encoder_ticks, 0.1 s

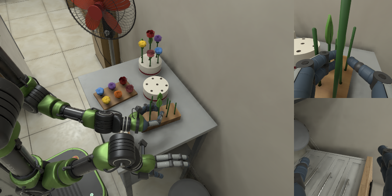R joints 29 -12 138 0 -106 0, 447 -423 891, 76 -42 -49, 43 -24 87, 126, tips 0 -75 146, 12 74 147, -12 74 147. L joints -55 9 90 -52 -25 149, 558 -188 877, 98 9 -17, 9 -100 1, 15, tips 0 17 145, 12 -16 147, -12 -16 147. Torso joints 523. Base. Camera 213 -594 1606, 36 52 -77, 83 -55 2
2376,1913,3624,2049,841,2049,126,0,-75,146,12,74,147,-12,74,147,1423,2145,3075,1455,1762,3740,15,0,17,145,12,-16,147,-12,-16,147,523,0,0,2048

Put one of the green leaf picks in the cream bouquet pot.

2376,1913,3624,2049,841,2049,126,0,-75,146,12,74,147,-12,74,147,1401,2130,3096,1435,1741,3758,15,0,17,145,12,-16,147,-12,-16,147,523,0,0,2048
